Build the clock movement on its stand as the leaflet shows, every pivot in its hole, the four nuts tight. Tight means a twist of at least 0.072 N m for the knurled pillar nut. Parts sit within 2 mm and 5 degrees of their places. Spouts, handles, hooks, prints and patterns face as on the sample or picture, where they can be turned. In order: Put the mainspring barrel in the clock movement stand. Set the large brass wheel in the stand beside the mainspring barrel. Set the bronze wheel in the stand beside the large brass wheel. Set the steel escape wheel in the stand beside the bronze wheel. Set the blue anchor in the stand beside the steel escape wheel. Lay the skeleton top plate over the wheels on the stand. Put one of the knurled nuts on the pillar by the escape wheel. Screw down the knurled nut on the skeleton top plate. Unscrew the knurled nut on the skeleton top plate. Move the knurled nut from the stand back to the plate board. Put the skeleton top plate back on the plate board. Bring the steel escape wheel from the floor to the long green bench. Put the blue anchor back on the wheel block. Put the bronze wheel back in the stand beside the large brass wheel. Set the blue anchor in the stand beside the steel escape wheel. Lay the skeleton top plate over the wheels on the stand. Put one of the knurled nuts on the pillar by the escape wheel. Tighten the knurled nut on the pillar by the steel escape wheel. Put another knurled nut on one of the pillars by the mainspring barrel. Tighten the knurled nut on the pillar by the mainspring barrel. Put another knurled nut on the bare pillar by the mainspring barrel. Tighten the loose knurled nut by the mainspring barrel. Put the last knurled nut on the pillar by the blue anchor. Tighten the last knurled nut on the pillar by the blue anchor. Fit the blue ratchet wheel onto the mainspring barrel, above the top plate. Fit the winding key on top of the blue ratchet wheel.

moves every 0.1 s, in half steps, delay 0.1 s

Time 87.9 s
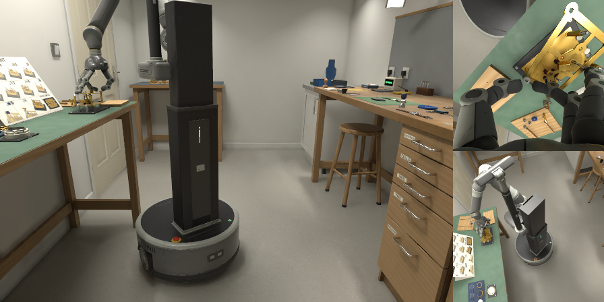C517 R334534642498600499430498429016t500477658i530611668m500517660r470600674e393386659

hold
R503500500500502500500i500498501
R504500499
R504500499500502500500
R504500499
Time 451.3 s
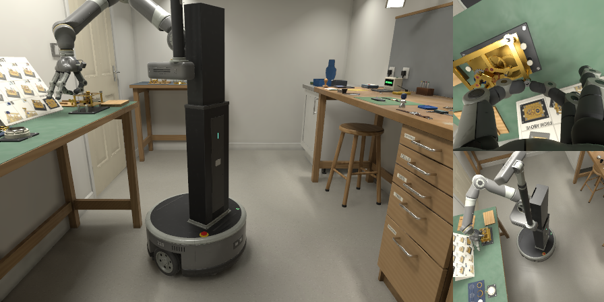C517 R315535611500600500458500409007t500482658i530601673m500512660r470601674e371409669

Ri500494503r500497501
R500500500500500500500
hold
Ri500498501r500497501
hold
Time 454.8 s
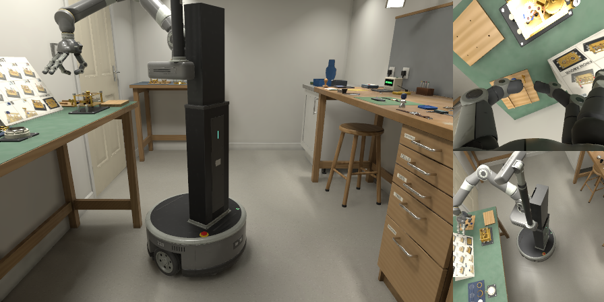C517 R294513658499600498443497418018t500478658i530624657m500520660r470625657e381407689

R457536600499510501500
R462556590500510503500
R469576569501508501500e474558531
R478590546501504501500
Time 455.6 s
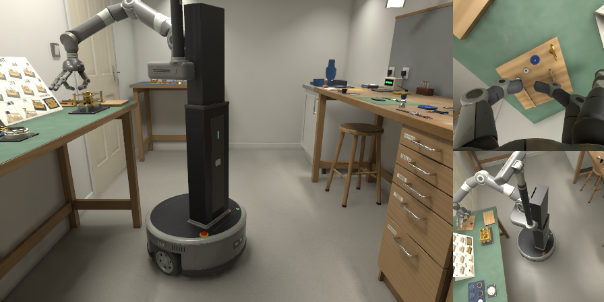C517 R282540684499600497436497423018t500478658i530624657m500520660r470625657e371427699

R501518499
hold
hold
hold
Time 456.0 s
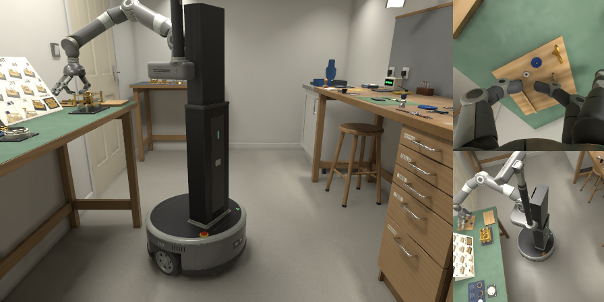C517 R283543684498600498436497423018t500478658i530624657m500520660r470625657e371428699

hold
R501514501
R500530503499502501500
R500540503
R500540503
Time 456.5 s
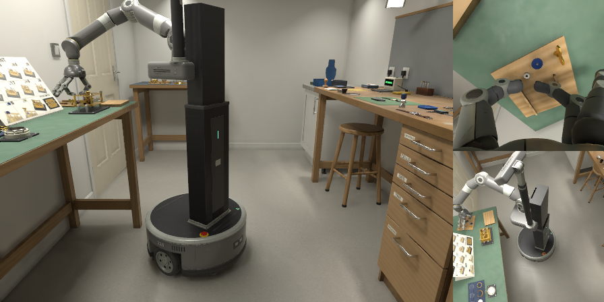C517 R282548684497600497435496424018t500478658i530624657m500520660r470625657e370431700

R500532500
R500522500
R500512500
hold
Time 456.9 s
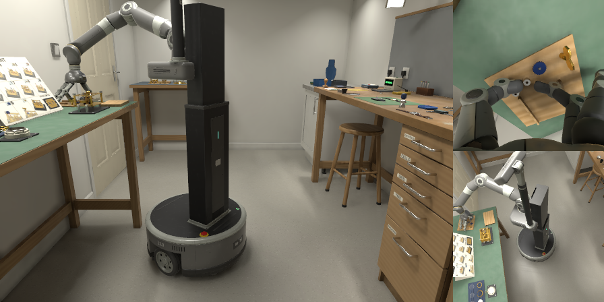C517 R283554684498600497435496424018t500478658i530624657m500520660r470625657e368434700

hold
hold
Rt500505500m500495500
hold
Rm500495500
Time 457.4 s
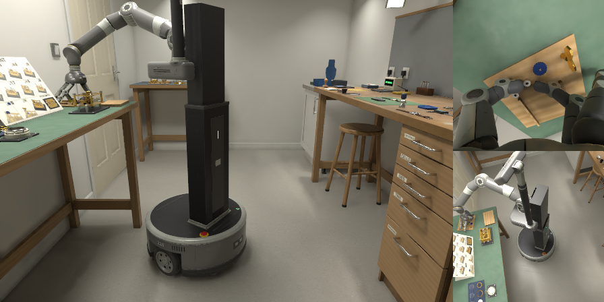C517 R282554684497600497435496424012t500481658i530624657m500517660r470625657e368434700

Rt500504500m500495500
Rm500495500
Rt500499500m500499500
Rt500500499i500498502m500497498r500497502
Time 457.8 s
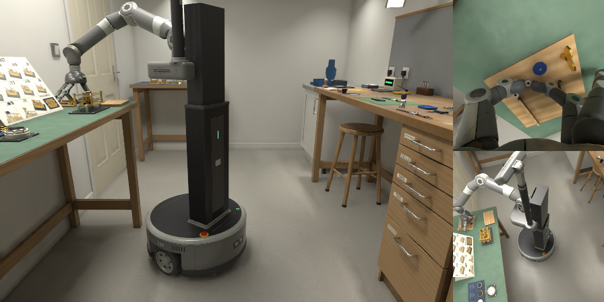C517 R282554684497600497435496424008t500483658i530624657m500514661r470625657e368434700

Rt500502498i500493506m500496497r500493506
R501494501i500493506r500493506
R501478501t500503498i500492506m500495498r500492506
R503456497i500492506r500492506
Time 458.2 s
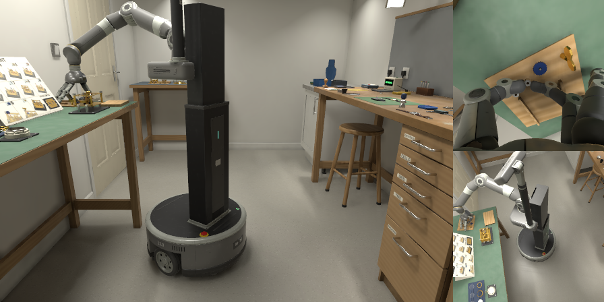C517 R283552685497600497435496424007t500482658i530617663m500513660r470617663e369433700

R506432492500498500500i500492506r500492506e518462499
R514414480500494500500i500492505r500492505e527448496
R526404464500492500500i500494504r500492505e534436486
R539406445501488499500i500495503e540430481
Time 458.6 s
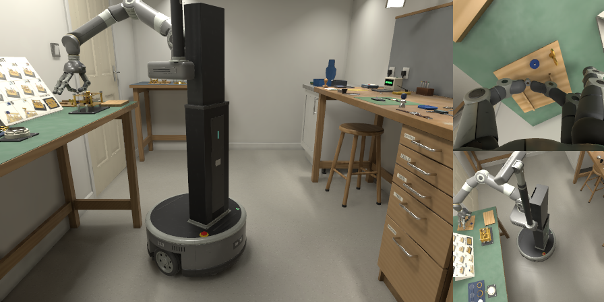C517 R286534680497600497438495421007t500482658i530608670m500513660r470607670e375421698

R551418429500482497500i500495503r500494503
R559438418499480499500
R567454411499480499500
R569468405500478497500
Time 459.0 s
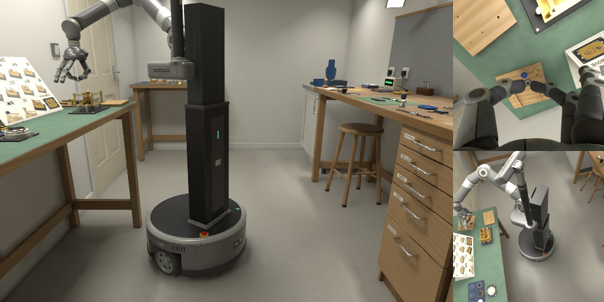C517 R298520663497600497450496413007t500482658i530603673m500513660r470601673e384406693

R569480402500476497500
R568490401499476499500e520470475
R569498402499476499500e516476476
R571504404499476499500e509480472
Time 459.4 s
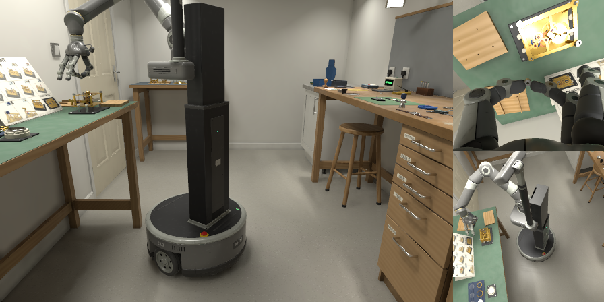C517 R314517641498600497467496406007t500482658i530603673m500513660r470601673e389399686

R571512401499478499500e502484470
R568518404500478500500e493492470
R565524409500478500500
R556528423499482499500
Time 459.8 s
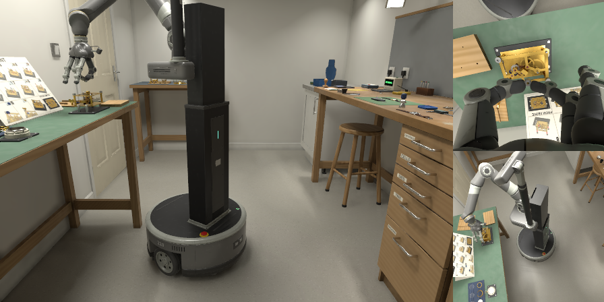C517 R329521620499600497484497401007t500482658i530603673m500513660r470601673e389396679

R542530443499486499500
R525530465499490499500
R510526485
R503518497
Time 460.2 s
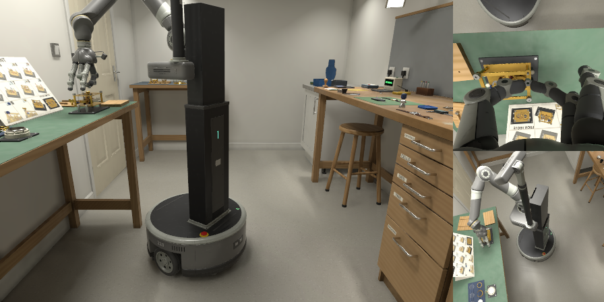C517 R335527611500600497491497400007t500482658i530603673m500513660r470601673e384398675

hold
R501500501
hold
hold
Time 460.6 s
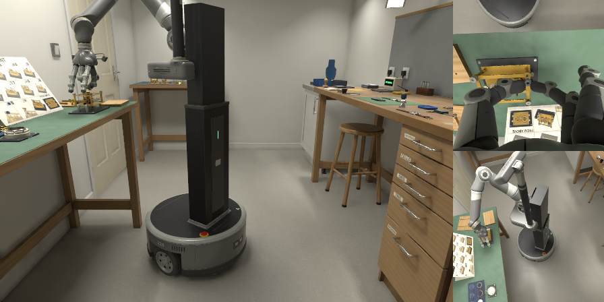C517 R336528611500600496491496400007t500482658i530603673m500513660r470601673e384398675

R499512501
R500526500
R499528499
R499520499
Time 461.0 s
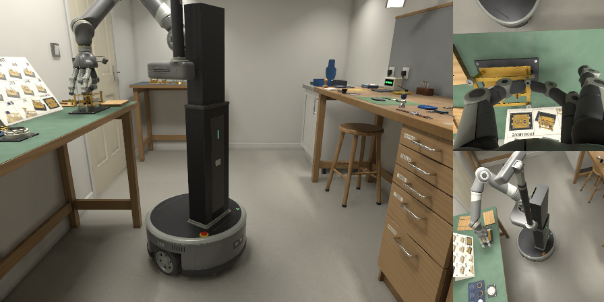C517 R335532611500600496491496400007t500482658i530603673m500513660r470601673e381400674

R500510500
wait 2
Rt500502499i500499500m500498499
Rt500501500i500501500m500499500
Rt500498500i500501500m500502500
Rt500497500m500503500
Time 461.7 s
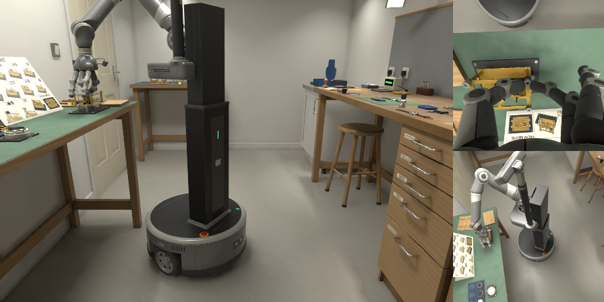C517 R335534611500600496491496400008t500482658i530604672m500513660r470601673e381401674

Rt500495500i500499500m500505500
hold
Rt500499500i500509494m500504500r500510494
Ri500515490r500515491
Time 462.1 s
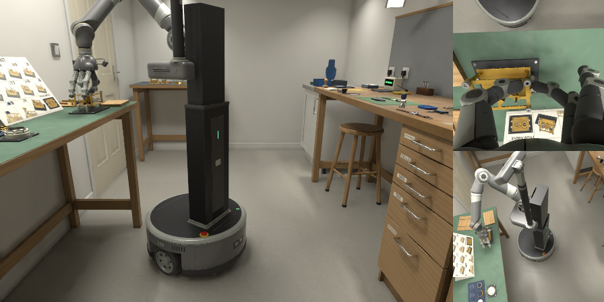C517 R335534611500600496491496400017t500478658i530605672m500518660r470603672e381401674

R493502501503500500500i500516489r500515490
R480506503506500500500i500512491r500513491
R479506498506500500500i500508494r500510492
R489502491
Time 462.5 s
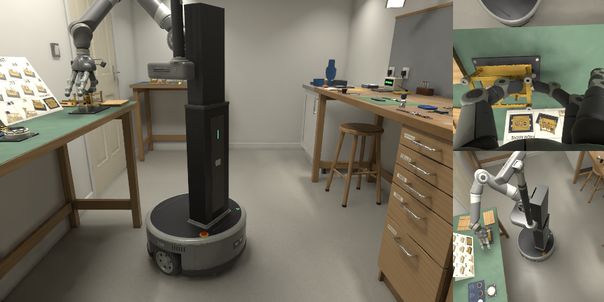C517 R332535611500600499491499400018t500478658i530622659m500519660r470622659e378402672

R514500486i500502498r500502498
R548500481i500502498r500505496
R554500492i500503497
R528500515r500503497
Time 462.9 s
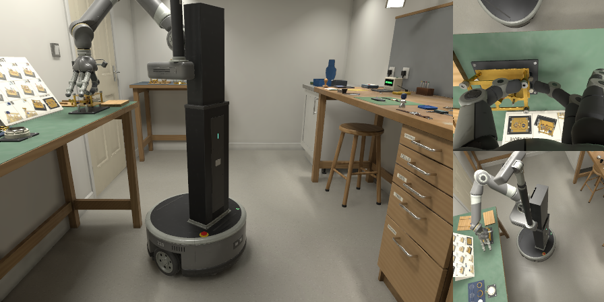C517 R339535609499600500491500400020t500476658i530622660m500519660r470624657e381400670

R484500535i500504496
R447500537e485520525
R449500513e477524511
R476502481m500496499e480516488
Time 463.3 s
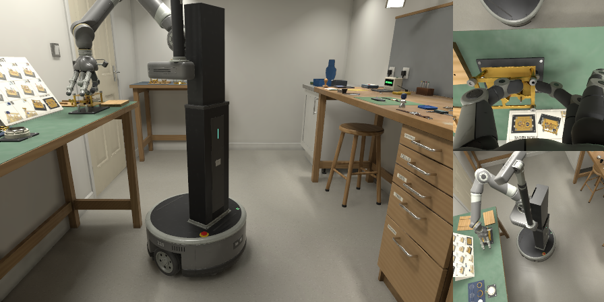C517 R332535614500600499491499400019t500478658i530622660m500521660r470625657e379402674

R518500461e493500476
R554498464501500501500m500499500e510484476
R552498491
R527502516
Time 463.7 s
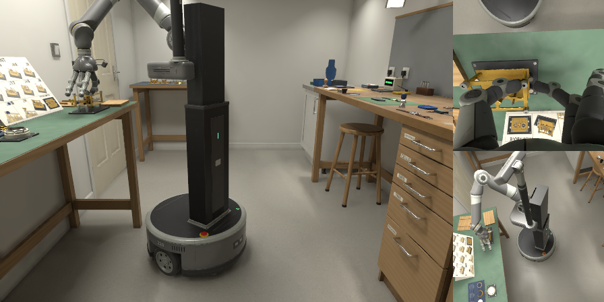C517 R339534609499600500491500400019t500476659i530622660m500519660r470625657e380400670

R482502534
R447500537
R449500513
R479502481
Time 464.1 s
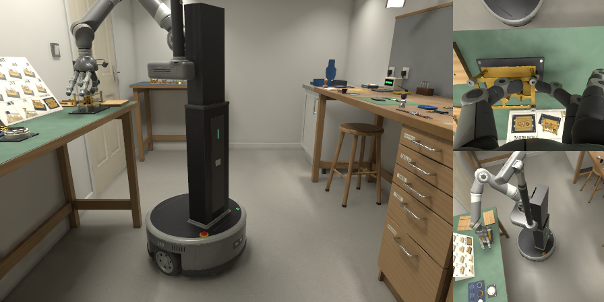C517 R332535614500600500491500400019t500478658i530622660m500521661r470625657e379402674

R518500461
R552498464
R552498491
R528502515
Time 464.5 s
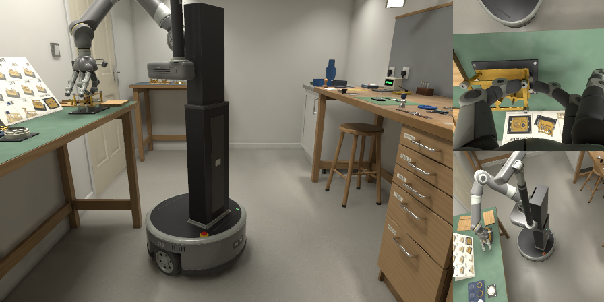C517 R339534609499600500491500400020t500476659i530622660m500519660r470625657e381400670

R482502534
R447500537e488520528
R449500513
R478502483
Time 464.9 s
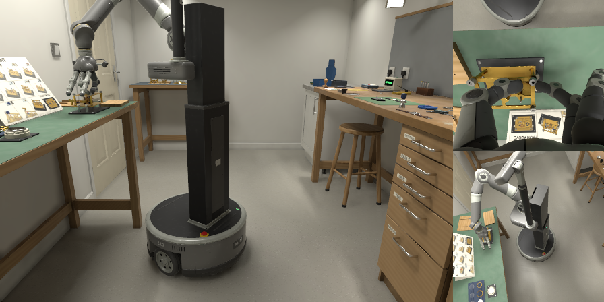C517 R332535614500600500491500400019t500478658i530622660m500521661r470625657e379402674

R518500461
R553498463
R552498491
R527502516t500504499
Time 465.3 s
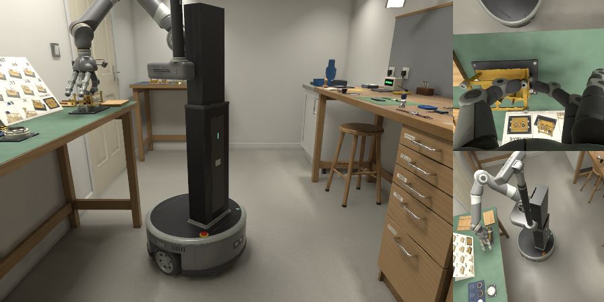C517 R339534609499600500491500400020t500476659i530622660m500519660r470625657e381400670

R484502535
R447500537
R449500513
R476502481
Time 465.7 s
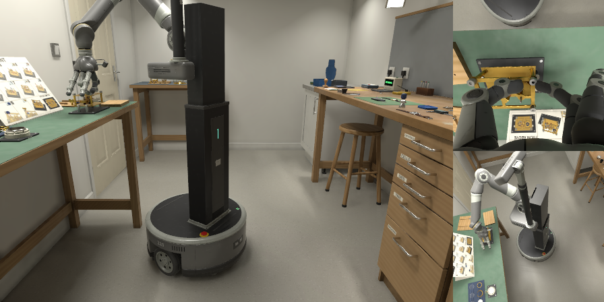C517 R332535614500600500491500400019t500478658i530622660m500521661r470625657e379402673

R518500461
R554498464e509486483
R554498490
R527502516
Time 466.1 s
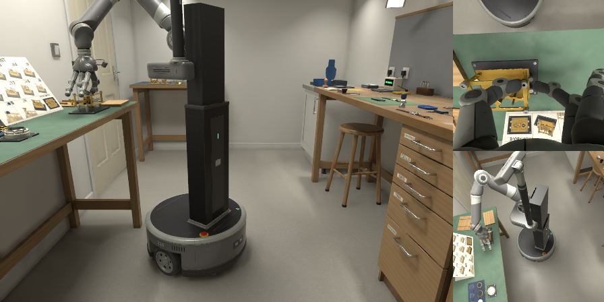C517 R339534609499600500491500400020t500476659i530622660m500519660r470625657e380400671

R482502534
R447500537
R449500513
R479502481
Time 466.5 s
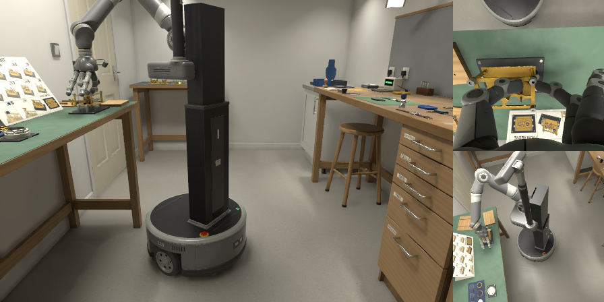C517 R332535614500600500491500400019t500478658i530622660m500521661r470625657e379402674

R518500461
R553498466
R552498491
R528500515
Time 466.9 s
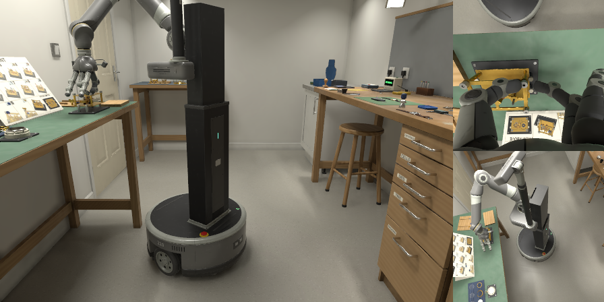C517 R339535609499600500491500400019t500476659i530622660m500519660r470625657e381400670

R482502534
R447502537
R449500513
R479500481e480516494
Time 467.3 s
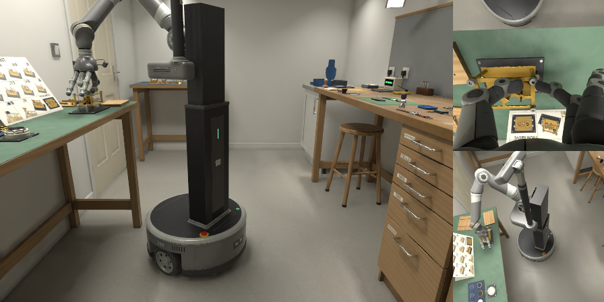C517 R332535614500600500491500400019t500478658i530622660m500521661r470625657e379402673

R518500461
R553500466
R553498488
R525500515
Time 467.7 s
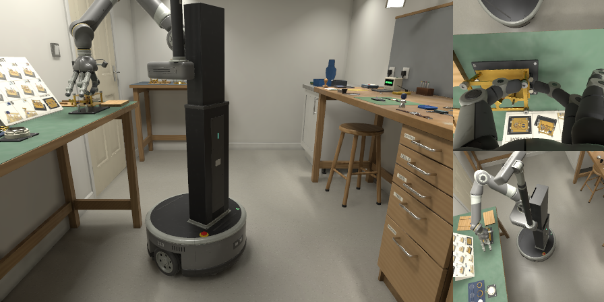C517 R339534609499600500491500400019t500476659i530622660m500519660r470625657e380400670

R482502536
R448502539
R449500525
R471500514
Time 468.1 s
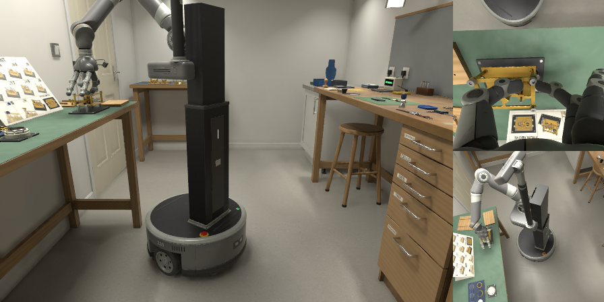C517 R332535615500600500491500400019t500478658i530622660m500521661r470625657e380402674

hold
hold
hold
R503502477
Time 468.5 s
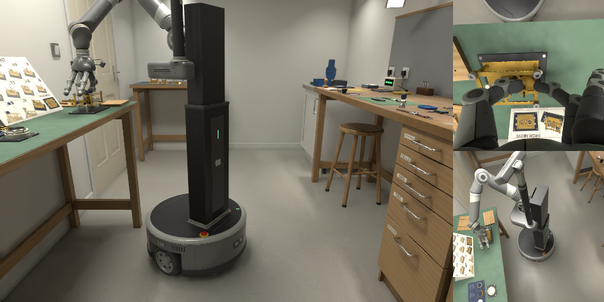C517 R331535615500600500491500400017t500478658i530622660m500519660r470625657e379402674

R512502458
R537502458
R557500475
R545500504e515488507
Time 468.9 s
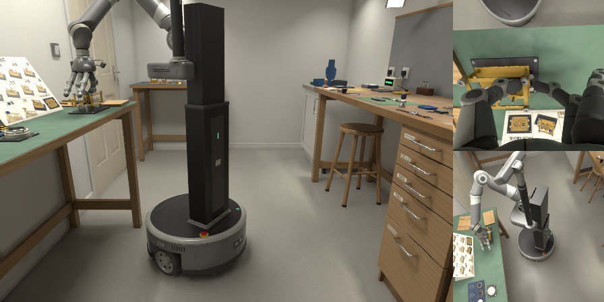C517 R338535609500600500491500400021t500475659i530622660m500519660r470625657e380400670

R507502527
R463500536
R442500529
R460500497501500499500
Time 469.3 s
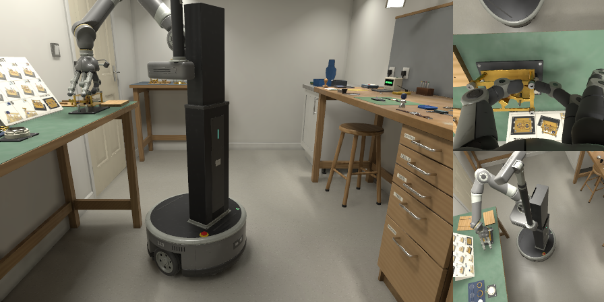C517 R333535614499600500491500400020t500478658i530622660m500522661r470625657e379402674

R496502467
R537500461
R560498476
R545498504t500502499
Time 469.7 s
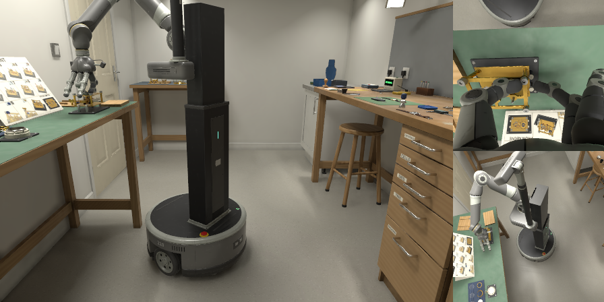C517 R338535609500600501491501400021t500475659i530622660m500519660r470625657e380400670

R505502526t500504499
R463502536t500501500
R443500530e483524522
R462500498
